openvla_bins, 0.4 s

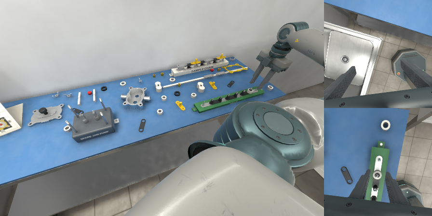R 516 -130 712, 0 65 76, 33 72 -61, 42. L -619 239 90, 0 65 76, 72 -53 45, 128. Base. Head -44 49. Camera 531, 0 -65 -76

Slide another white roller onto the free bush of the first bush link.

203 109 142 128 128 128 84 128 128 128 128 128 128 255 128 128 128 128 128
